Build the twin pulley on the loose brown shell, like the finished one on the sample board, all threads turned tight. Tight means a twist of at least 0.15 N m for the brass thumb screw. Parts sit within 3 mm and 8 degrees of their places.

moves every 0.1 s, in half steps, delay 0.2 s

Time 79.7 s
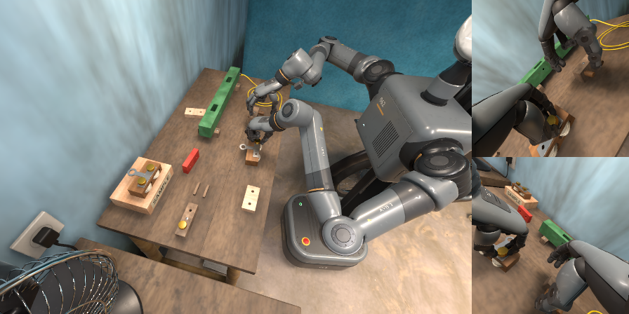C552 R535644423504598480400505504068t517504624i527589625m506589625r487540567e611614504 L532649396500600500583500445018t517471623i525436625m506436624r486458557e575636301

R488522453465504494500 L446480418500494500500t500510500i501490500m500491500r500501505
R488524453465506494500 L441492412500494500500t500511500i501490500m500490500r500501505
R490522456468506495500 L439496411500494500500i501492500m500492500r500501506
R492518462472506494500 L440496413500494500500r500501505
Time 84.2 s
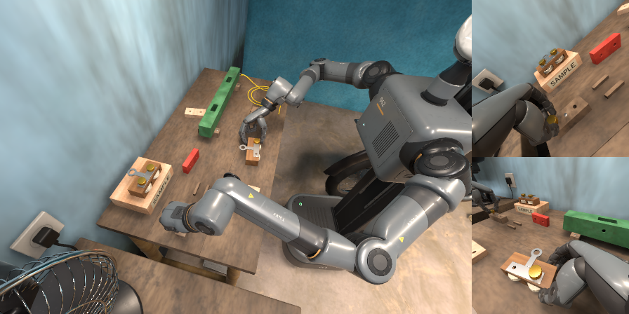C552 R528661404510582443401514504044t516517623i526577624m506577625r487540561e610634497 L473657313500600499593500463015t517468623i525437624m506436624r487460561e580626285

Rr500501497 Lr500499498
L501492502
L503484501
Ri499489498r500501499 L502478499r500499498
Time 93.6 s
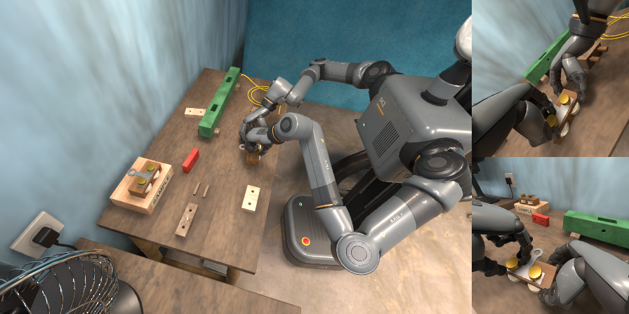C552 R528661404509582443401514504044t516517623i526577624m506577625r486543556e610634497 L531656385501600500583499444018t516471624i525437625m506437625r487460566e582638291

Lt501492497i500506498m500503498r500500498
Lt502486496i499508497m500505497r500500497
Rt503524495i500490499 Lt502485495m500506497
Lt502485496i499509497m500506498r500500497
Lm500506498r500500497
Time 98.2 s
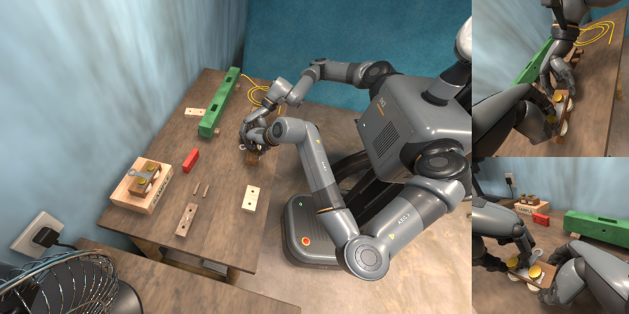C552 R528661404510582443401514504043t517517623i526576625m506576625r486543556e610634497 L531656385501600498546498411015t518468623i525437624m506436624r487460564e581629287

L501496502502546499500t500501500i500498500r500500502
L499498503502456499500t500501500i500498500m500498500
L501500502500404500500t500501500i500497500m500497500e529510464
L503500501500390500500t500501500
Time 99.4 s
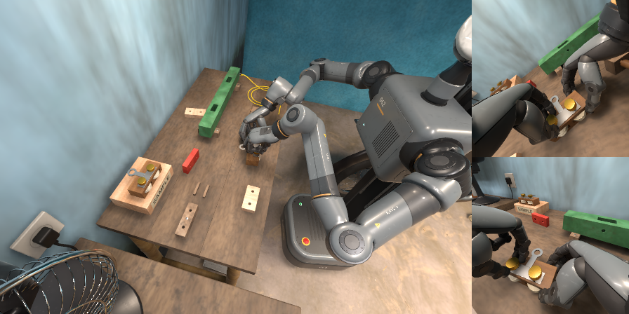C552 R528661405510582443401514504044t516517623i526576625m506577624r486543556e610634497 L531656386501600500593499463018t517472624i525437625m506437625r487460567e579633292

L502500499502612499500t501482494i499507497m500506497
L500498500502612499500t500486496i499507498m500506498r500500498
L500498500502612499500t500494498i500503499m500503499r500500499
L500496500502610499500t500501500i500499500m500499500r500500501
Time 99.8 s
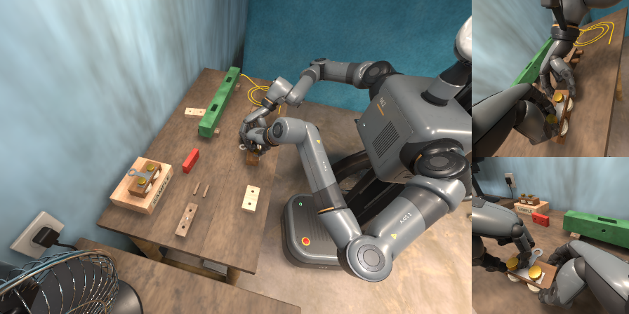C552 R528661404510582443401514504043t516517623i526576625m506577625r486543556e610634497 L531656384501600499537499407015t517468623i525436624m506436624r487460564e581627286

L501496502502548499500t501502500r500500502
L502498503500458500500t501502500i500498500m500498500
L503500501500404500500t500502500i500497500m500497500
L503498501501390502500e524514475
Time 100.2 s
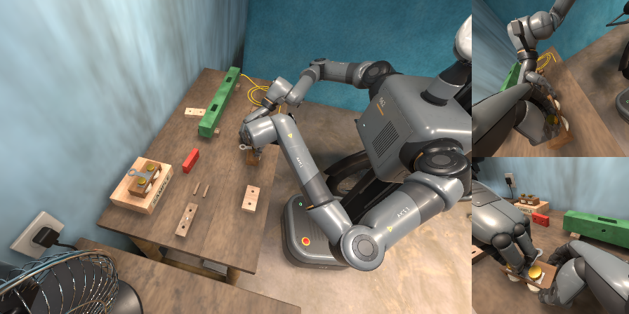C552 R528661404510582443401514504044t516517623i526576624m506577624r486543556e610634497 L530656385501600499508499400020t517472623i525435624m506435624r487460565e578626288

L499500503500386500500m500499500
L498502504500386500500t500499500r500500501
L498500504501386502500t500495500i500504500m500504500
Rt504524495i500490499 L498498501499390503500i499509500
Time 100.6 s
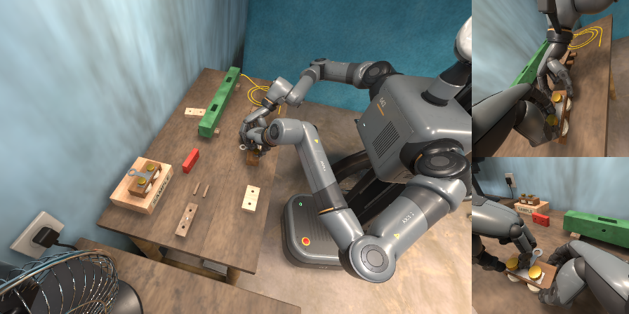C552 R529661404510582443401514504043t516517623i526576624m506577625r486543556e610635497 L531656385502600499572498430023t517473623i525433624m506433624r487460566e580629287

L500498500499454503500t500501500i500504500m500504500
L501500502498542501500t500501500i500499500m500502500
L502502499500594500500t501493498i500501499
L502500496500610500500t501487497i500504499m500504498r500500497
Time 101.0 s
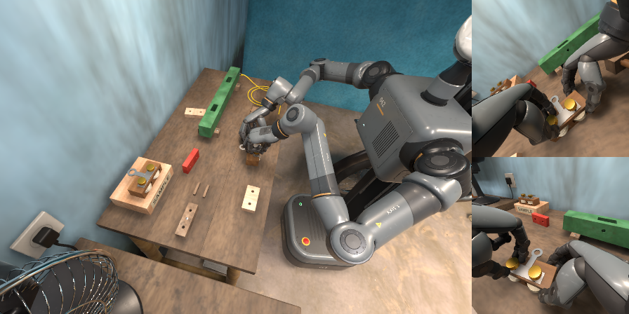C552 R528661405510582443401514504044t517517624i526576625m506576625r486543556e610634497 L531656385501600500596499471019t517472624i525437625m506436624r487460566e578631291

L501500497500612500500t501483495i499508498m500506497
L500498500502612499500t501487496i499507498
L500498500502612499500t500495498i500503499m500503499r500500501
L500498500502610499500t500501500i500499500m500499500r500500502
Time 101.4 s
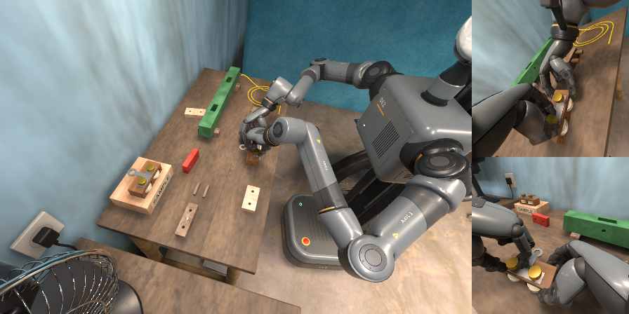C552 R529661404510582443401514504044t517517624i526576625m506576625r486543556e610634497 L531656385501600499546499411015t517469623i525437624m506437624r487460564e580626285

L501496502502548499500t500502500i500498500
L502498503500460500500t500502500i500497500m500497500
L502500499498406501500t500501500i500497500m500497500
L503500501501392502500
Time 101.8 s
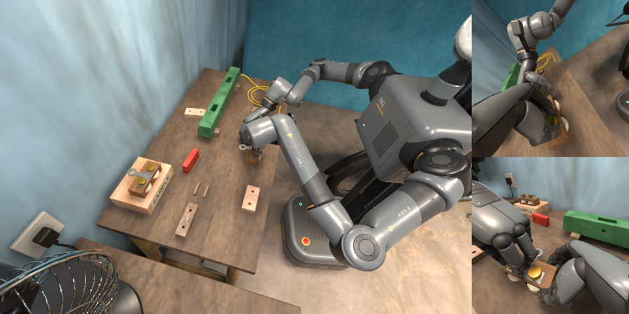C552 R528661404510582443401514503044t517517624i526576625m506576625r486543556e610634497 L530656385501600499507499400020t517472623i525435624m506435624r487460566e578624288

L501500502501392502500
L499500503501392502500t500499500r500500501
L499500503501390502500t500495500i500504500m500504500
L499500503501392502500
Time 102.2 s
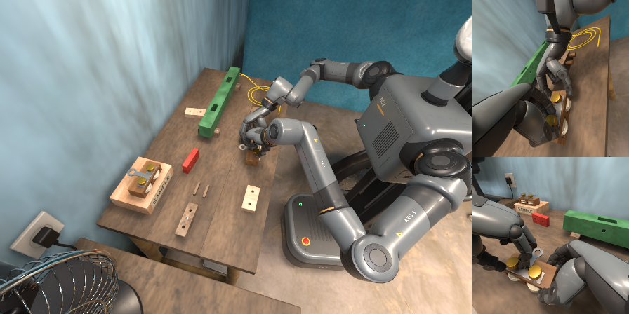C552 R528661404510582443401514504044t517517624i526576625m506576625r486543556e610634497 L531656385501600499569499428023t517473623i525433624m506433624r487460566e580626286

L498500501501422502500i500504500m500504500
L498500501498466501500t500499500i500499500m500501500
Rt501524495i500490498 Lt501493498i500502499m500503499r500500499
L502500499t502488497i500504499m500505498r500500497
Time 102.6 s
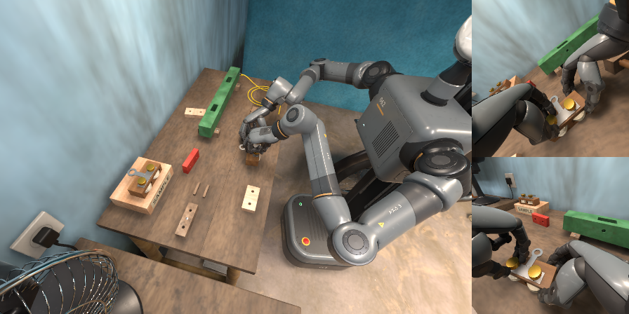C552 R528661404510582443401514504044t517517624i526576625m506576625r486543556e610635497 L531656385501600500599499485018t516471624i525436625m506435625r487460566e576630295

hold
Li500505499m500506498r500500497
L500500500500514500500t501490497r500500497
L500500500500554500500
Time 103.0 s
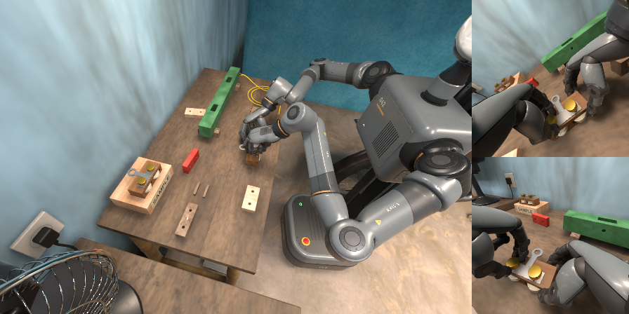C552 R528661404510582443401514504044t517517624i526576625m506576625r486543556e610635497 L531656385501600500599499485016t517469623i525437624m506435625r487460564e575630295

L501500497500590500500r500500497
L501500497500606500500t500488497m500506498r500500497
L501500497502608499500t500487496i500506498m500507497
L499498498502608499500t500485495r500499498
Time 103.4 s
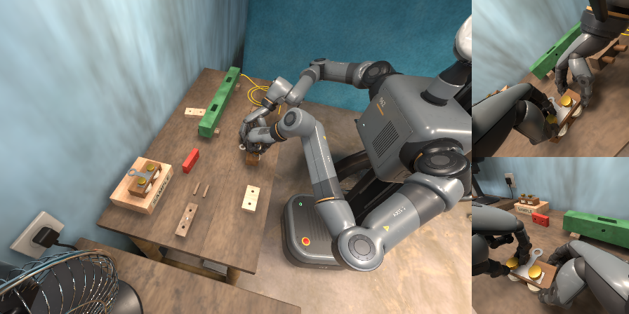C552 R528661404510582443401514504044t516517623i526576625m506576624r486543556e610635497 L531656385501600499582499442016t518469623i525437624m506436624r487460560e580627286

L499498498502608499500t500490497i500504499m500505498
L500498500502610499500t500498500i500501500m500501500r500500501
L501498502502584499500t500501500i500499500m500499500
L501498502502500499500t500502500i500498500m500498500
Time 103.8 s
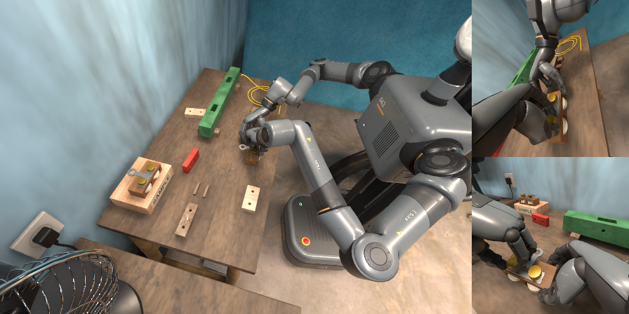C552 R528661404509582443401514504044t516517623i526576625m506576624r486543556e610635497 L531656384501600499516499401016t517468623i525437624m506435624r487459558e578623288

L500500500500424500500i500497500m500497500
L502500499500396500500t500502499i500497500m500497500
L501498502501394502500t500502500i500497500
L499500503501392502500t500502500
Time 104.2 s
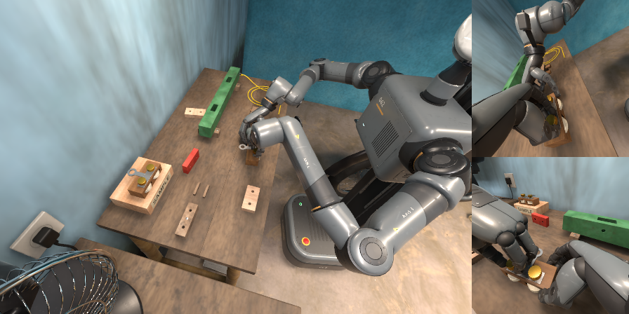C552 R529661404509582444401514504044t516517623i526576625m506576625r486543556e610634497 L531656384501600499537499407021t517471623i525434624m506433624r487459560e580622284

L498500504500388500500t500497500i500502500m500503500r500500507
L498500504500388500500t500496500i500505500m500505500
L499500503499408503500t500496500i500504500r500500506
L500500500498488501500t500501500i500504500m500505500
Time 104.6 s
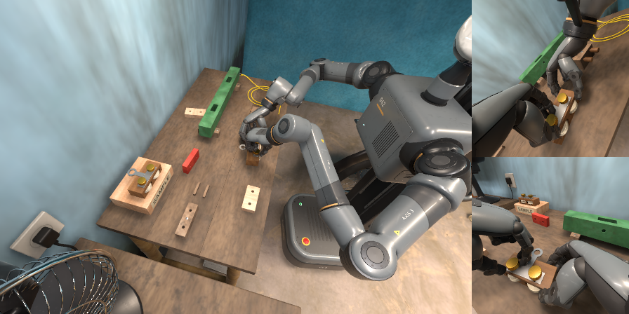C552 R528661404510582443401514504044t516517623i526576624m506577625r486543556e610635497 L531656385502600500589499454022t517472623i525434624m506433624r487460563e578627289

L500500500497570499500i500499500m500505500
L502500496497606499500t500495499i500501500m500501499
L502500496500606500500t500488497i500504499m500502498r500500497
Rt504524495i500490499 L500498500503578501500t501482495i499508497m500504497
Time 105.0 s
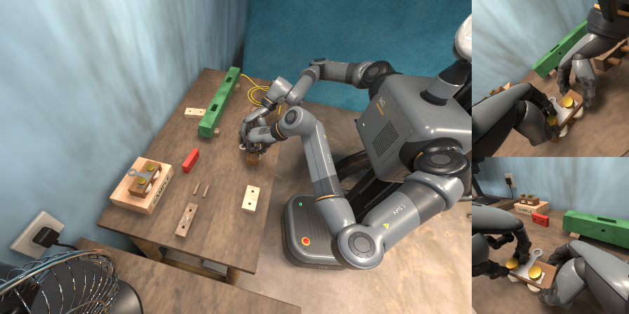C552 R528661405510582443401514504044t516517623i526576624m506577624r486543556e610634497 L531656385501600499585499447019t517473624i525436625m506438625r487460567e580625286

L498498501503550501500t501485496r500500497
L501498502500538500500i499508498m500506498r500500497
L501498502500536500500t501491498i500505499m500503499r500500497
L501498502502536499500r500500497
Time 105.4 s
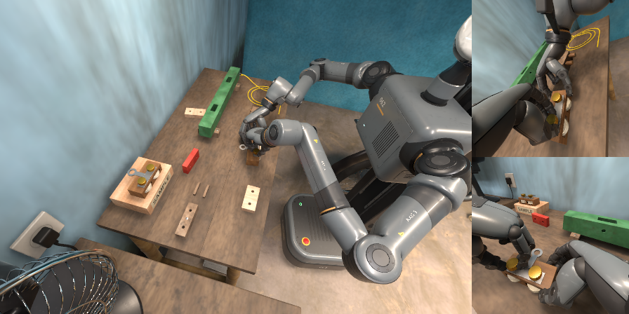C552 R528661404510582443401514504043t516517623i526576625m506577625r486543556e610634497 L531656385500600500547500412015t517469623i525437624m506438624r487460564e581622283

L500498500502540499500t501492498i500504499m500503499
L502500499499564498500t500497499i500502499m500501499r500500501
L502500499498582501500t500500499i500499500m500499500
L501498502500526500500t500501500i500499500m500499500
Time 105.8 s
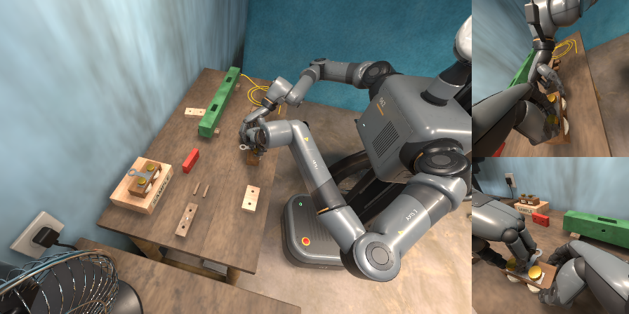C552 R528661404510582443401514503043t516517623i526576625m506577625r486543556e610634497 L531656384501600500518500402016t517470623i525436625m506437624r487460560e578622286

L498500501500442500500t500501500i500498500m500498500
L502502499498400501500t500501500i500497500m500497500e529504461
L503500501500392500500t500501500i500497500m500497500e522528483
L499500503501390502500
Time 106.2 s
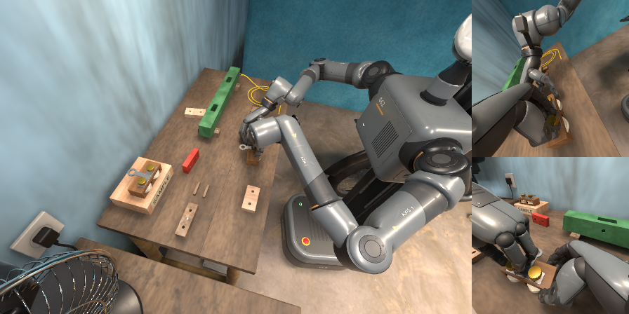C552 R528661404510582443401514503043t516517623i526576625m506576625r486543556e610634497 L531656385501600499522499402020t517472623i525435624m506436624r487460562e580622285

L497500502501388502500t500499500i500501500m500501500r500500505
L498500501501388502500t500495500i500504500m500504500
L500498500499392503500
L501498502499462503500t500498500i500504500m500504500
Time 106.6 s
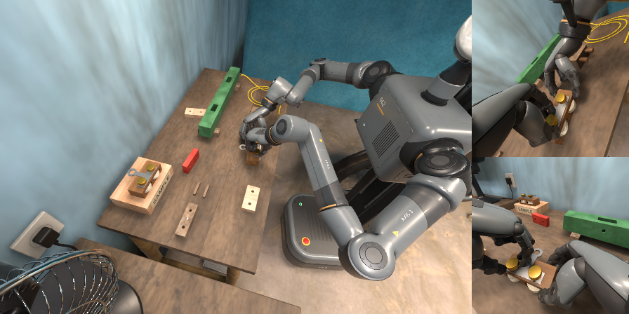C552 R528661404510582443401514504044t516517623i526576625m506576625r486543556e610634497 L531656385502600500590498457021t517472623i525434624m506435624r487460566e579628289

L501500502499550503500t501498500i500501500m500501500
L501500497500598500500t501492498i500503499m500502499r500500498
L502500496500610500500t501486496i500505498m500504498r500500497
L502500499500610500500t501484495i499507498m500506497
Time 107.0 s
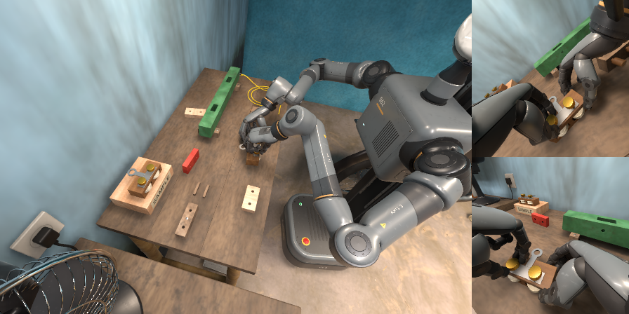C552 R528661404509582443401514504044t516517623i526576625m506576625r486543556e610634497 L531656385501600499583499444018t517470624i525436625m506436624r487460567e580628287

L500498500502608499500t501487496r500500498
L500498500502610499500t501495498i500503499m500502499r500500499
L500498500502608499500t500501500i500499500m500499500r500500501
L501498502502546499500t500502500i500498500m500499500r500500502
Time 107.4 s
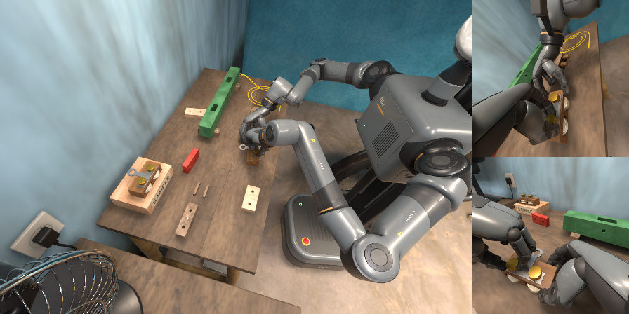C552 R528661404510582443401514504043t516517623i526576625m506576625r486543556e610634497 L531656384501600499526499404016t517469623i525436624m506437624r487459564e579623286

Rt504524495i500490498m499487496 L501498502500458500500t500502500i500498500m500498500
L503500501498406501500t500501500i500497500m500497500
L503500501501392502500t500501500
L501502502501390502500
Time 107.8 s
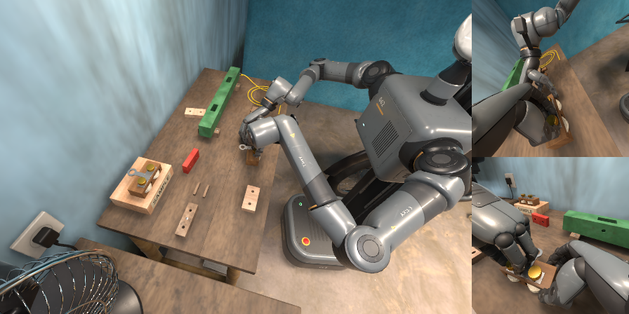C552 R528661404510582443401514504044t517517624i526576625m506576624r486543556e610634497 L531656385501600499517499402021t517472623i525434624m506435624r487459565e579622285

L499502503500390500500t500499500r500500501
L499500503500388500500t500495500i500504500m500504500
L499498503499388503500i499506500
L500498500499444503500t500496500i500504500
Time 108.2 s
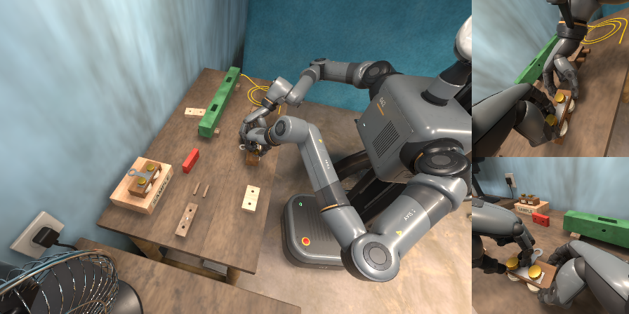C552 R528661404510582443401514504044t517517624i526576625m506576624r486543556e610634497 L531656385502600500589498454021t517471623i525433624m506433624r487459566e578626288

L500500500499534503500t501500500i500499500m500499500
L502500496498592501500t501493498i500501499m500503499
L502500496500610500500t501488496i500504498m500505498r500500497
L502500499500612500500t501485495i499508498m500508497
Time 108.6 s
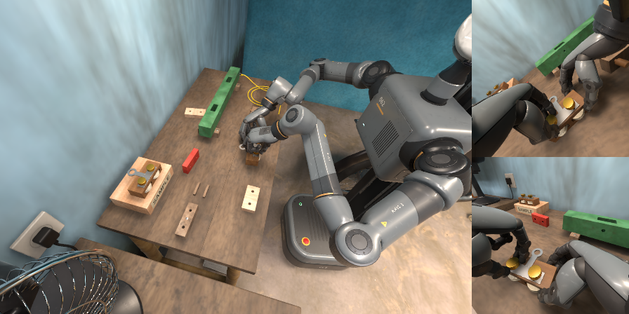C552 R528661404510582443401514504044t517516624i526576625m506576624r486543556e610634497 L531656385501600499585499447018t517469624i525435625m506434624r487459566e579625287

L501498502502610499500r500500497
L501498502502608499500t500493498i500503499m500503499r500500501
L500498500502610499500t500501500i500499500m500499500r500500502
L503498501503562501500t500501500i500498500m500498500
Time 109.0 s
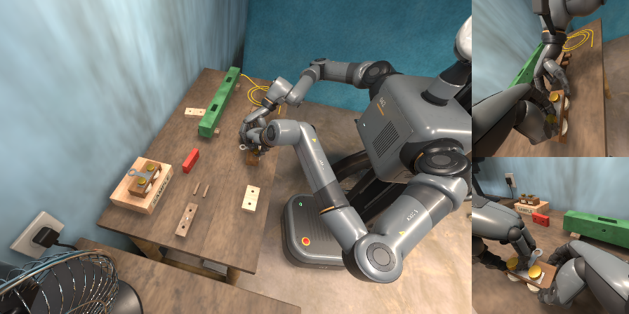C552 R528661404510582443401514504044t517517624i526576625m506576624r486543556e610634497 L531656384501600499530499405015t517468623i525436624m506436624r487459563e579621285

L502498503500474500500t500501500i500497500m500498500
L503500501497412499500t500501500i500497500m500497500
L503500501500394500500i500499500m500498500e527526475
L501502502501392502500m500499500
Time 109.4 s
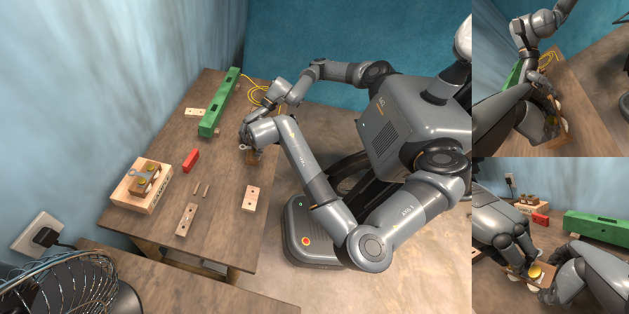C552 R528661405510582443401514504044t517517624i526576624m506576624r486543556e610634497 L531656385501600499514499401021t517471623i525434624m506434624r487459565e579620285

L499502503501388502500t500502500r500500501
Rt501524495i500490499m499487496 L498500501501386502500t500496500i500503500m500504500
L498500501501386502500m500509500
L498498501499428503500i500503500m500504500
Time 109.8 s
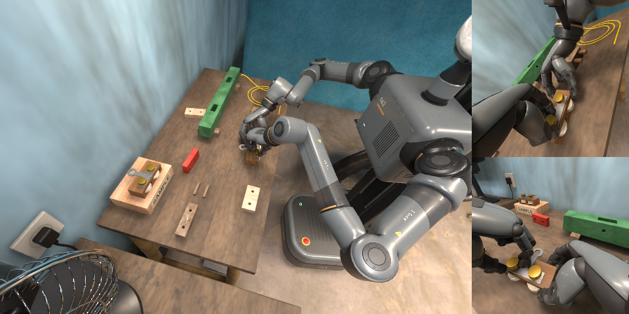C552 R528661404510582443401514504044t517517624i526576625m506576624r486543556e610634497 L531656385502600500587499450022t517472623i525434624m506433624r487459566e579627287

L501498502498516501500t500499500i500499500m500499500
L502500499498584501500t501492498i500501500m500501499r500500499
L501500494500608500500t502486496i500504499m500505498r500500497
L502500496500610500500t501485495i500506498m500507497
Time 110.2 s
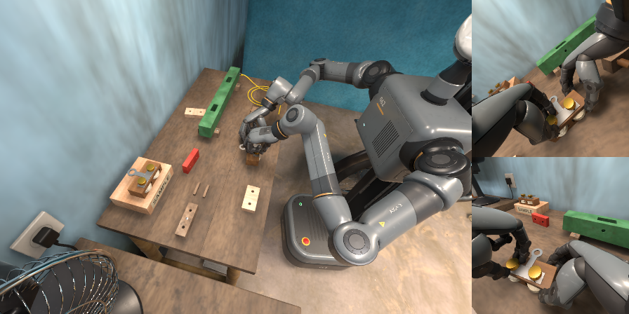C552 R528661405510582443401514504044t516517623i526576625m506576624r486543556e610634497 L531656385502600500591498460019t517470624i525435624m506435625r487459566e579627288

L500498500502610499500t501486496i499508498m500508497r500500497
L500498500502610499500t500492498i500504499m500505498r500500499
L500498500503610501500t500499500i500500501m500501500r500500501
L501498502503578501500t500501500i500498500m500499500r500500502
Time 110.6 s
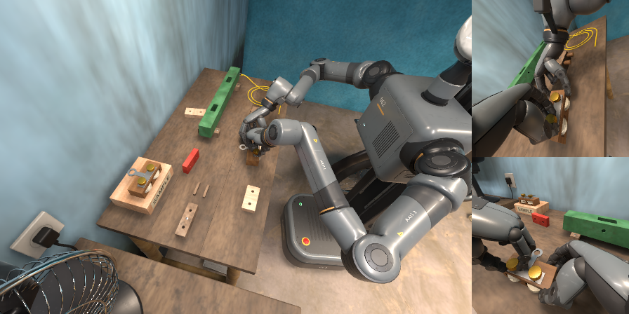C552 R528661404510582443401514504043t516517623i526576625m506576624r486543556e610634497 L531656384501600499533499406015t517468623i525436624m506435624r487459563e579622285

L501498502500494500500t500501500i500497500m500498500
L500500500497422499500t500501500i500497500m500497500
L502500499500396500500t500501499i500497500m500497500
L501500502501392502500i500499500
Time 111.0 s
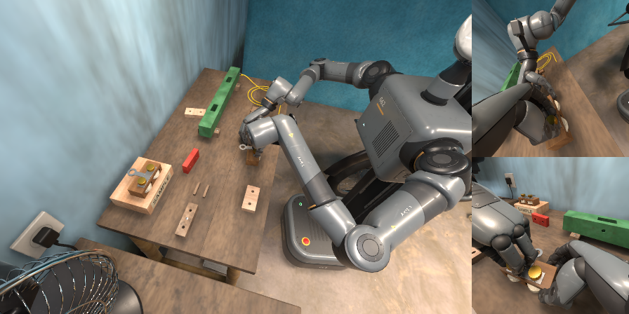C552 R528661404510582443401514504043t516517623i526576625m506576624r486543556e610634497 L531656384501600499519499402021t517471624i525434624m506434624r487459565e579621286

L499500503501390502500t500502500r500500501
L499500503501390502500t499497500i500504500m500504500r500500502
Rt504524495i500490498m499487496 L499500503500390500500i499509500m500510500
L498498501499408503500i500504500m500505500
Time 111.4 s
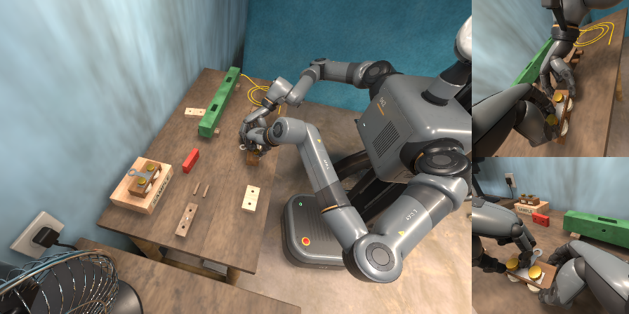C552 R528661404510582443401514504044t516517623i526576625m506576624r486543556e610634497 L531656385501600500578499437023t517472623i525433624m506432624r487459565e579624286

L498500501499448503500t500501500i500499500m500500499
L500500500t501494498i500500499m500501498
Lt502488497i500504499m500504498r500500497
Lt502484496i499507498m500507498
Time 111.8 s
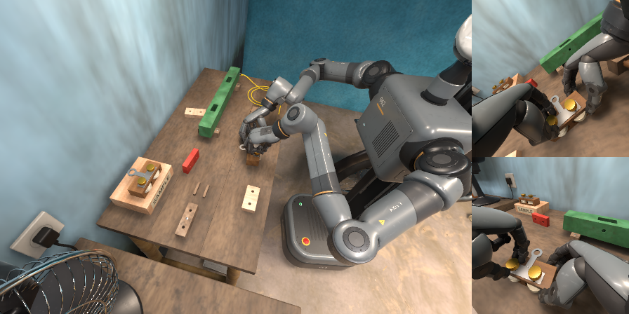C552 R528661404510582443401514503043t517517624i526576625m506576624r486543556e610634497 L531656385501600500599499485019t516471623i525436624m506435624r487459567e575627294

L500500500500516500500t502486496r500500497
L500500500499558498500i499508497m500508497r500500497
L500500500499594498500i499508498r500500497
L500500500500606500500
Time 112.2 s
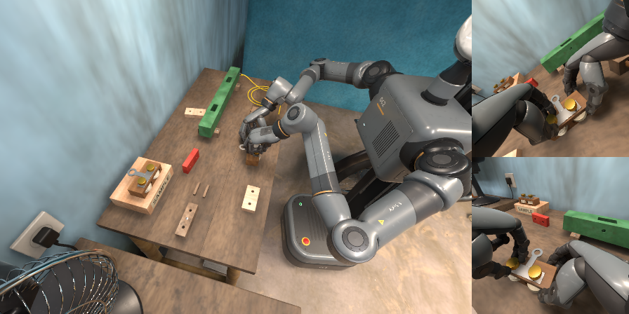C552 R528661405510582443401514504044t517517624i526576625m506576624r486543556e610634497 L531656385501600500597499475015t517468623i525436624m506436624r487459563e577626290

L502500499501608502500r500500497
L502498499502608499500
L500498500502608499500t501491498i500504499m500504499r500500499
L500498500502610499500t500499500i500501500m500501500r500500501
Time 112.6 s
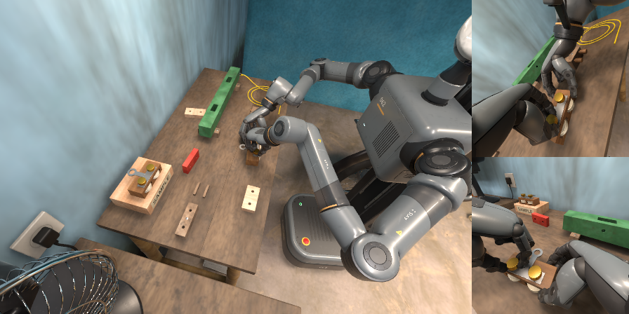C552 R528661404510582443401514504044t517516624i526576624m506576624r486543556e610634497 L531656385501600499551499414015t517469623i525437624m506437624r487459560e580621284

L503498501502576499500t500501500i500499500m500499500r500500502
L503500501500492500500t500501500i500498500m500498500
L503502501498420501500t500501500i500497500m500497500
L504502499498394501500i500497500m500497500e527524472
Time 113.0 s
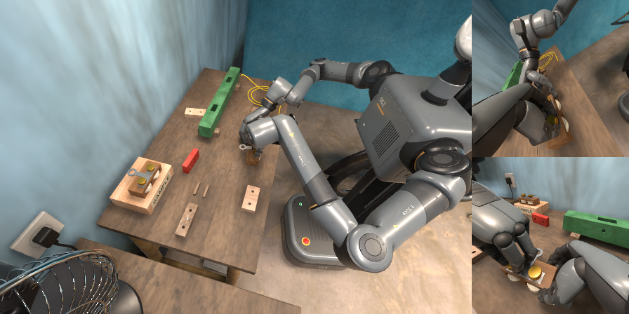C552 R528661405510582443401514504044t517516624i526576624m506576624r486543556e610634497 L530656385501600500501500400019t517472624i525436624m506436624r487459561e577620288

L503500501500392500500
L499500503500390500500
L497500502501388502500t500496500i500504500m500503500r500500506
L498500501499386503500t500495500m500504500
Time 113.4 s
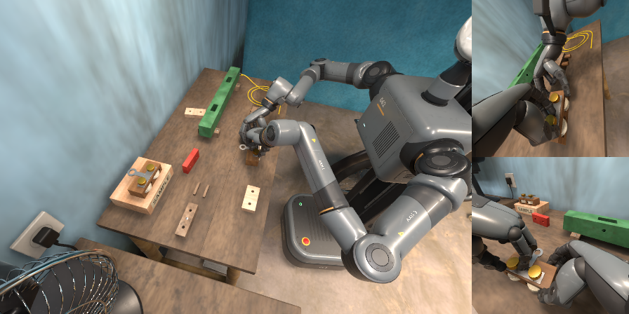C552 R529661404510582443401514504044t517517624i526576624m506576624r486543556e610634497 L531656385502600499564498423022t517472624i525433625m506433624r487459561e580625285

L500498500499414503500t500495500i500505500
L501498502499498503500t500498500i500501500m500501500r500500501
Rt501524495i500490499 L502500499498574501500t501492498i500502499m500503499r500500499
L502500496500606500500t501486495i500505498m500506497r500500497
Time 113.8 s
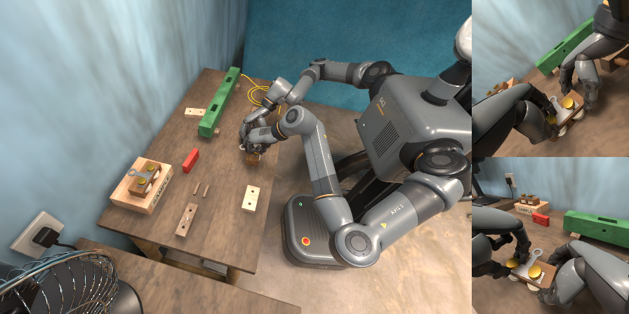C552 R528661405510582443401514504044t517517624i526576624m506576624r486543556e610634497 L531656386501600500596499471018t517470624i525437625m506435625r487459567e577628291

L502500496500612500500t501484495i499507498m500507497
L499500498500610500500i499508498m500509497r500500497
L500498500500608500500t500490497i500505499m500506498
L500498500502610499500t500497500i500501500m500501500r500500501
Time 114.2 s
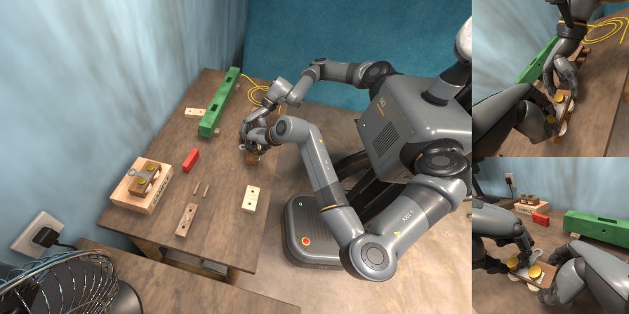C552 R528661404509582443401514504044t517517624i526576625m506576624r486543556e610634497 L531657385501600499547499412015t518468623i525438624m506435624r487459564e580623284

L500498500502592499500t500501500i500499500m500499500
L499498503502512499500t500501500i500498500m500498500
L499498503500432500500t500501499i500497500m500497500
L503500501500398500500t500501499i500496500m500496500
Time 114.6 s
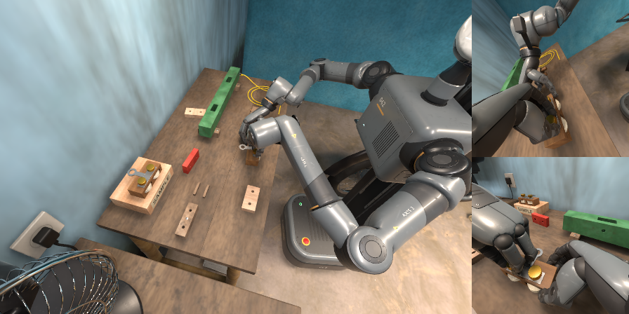C552 R528661405510582443401514504044t516517623i526576625m506576624r486543556e610634497 L531656385501600499499499400019t518471624i525437624m506434624r487459564e577622288

L503500501501394502500i500497500m500498500
L499500503501392502500m500501500
L499500503501390502500t499498500i500502500m500503500r500500502
L499500503500388500500t499497500i500504500m500508500
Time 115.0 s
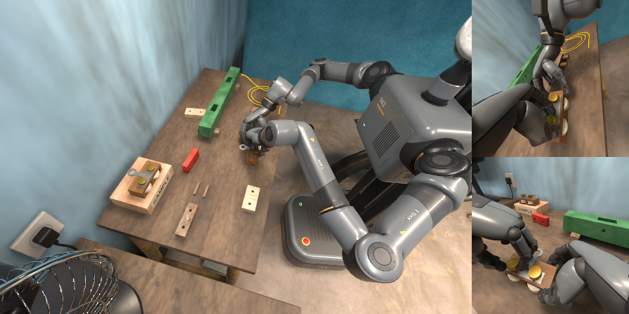C552 R528661404510582443401514504044t516517623i526576625m506576624r486543556e610634497 L531656385501600500569499427023t518472623i525433625m506432624r487459565e580622284

L498500501498402501500i500504500m500505500
L498500501498480501500t500502500i500505500m500502500
L500500500498564501500i500505500m500499500
L502500496498604501500t500497500i500501500m500502500
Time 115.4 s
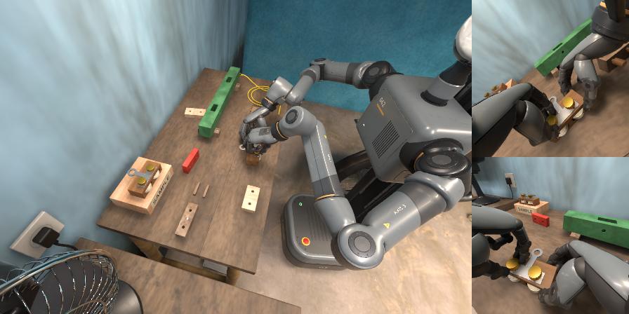C552 R528661405510582443401514504043t516517623i526576625m506577624r486543556e610634497 L531656386501600500597499474018t516472624i525437625m506436625r487459566e576626291

L504500495500612500500t500490498i500502499m500505498r500500499
L501500497500610500500t501485496i500506497m500508497r500500497
L500500500500608500500t501488497m500506498r500500498
L500498500502610499500t500497499i500502499m500502499r500500501
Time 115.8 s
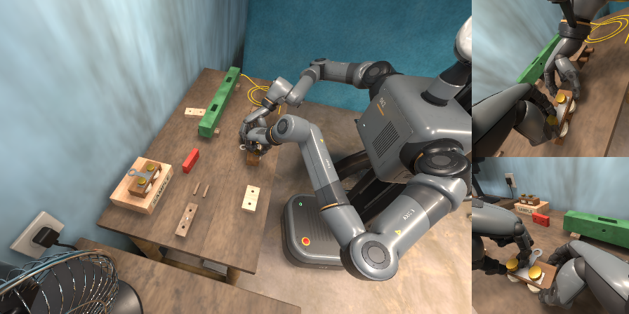C552 R529661404509582443401514504044t516517623i526576625m506577624r486543556e610635497 L531656385501600499558499419016t517470623i525437625m506437625r487459566e580621283

Rt504524495i500490499m499487497 L500498500502602499500t500502501i500499501m500499501
Ri500490499m499487497 L501498502502532499500t500503500i500499501m500498500
Ri500490499m499487497 L501498502500448500500t500503500i500498500m500497500
Ri500490498m499487496 L503500501500404500500t500503500i500497500m500496500e527502465
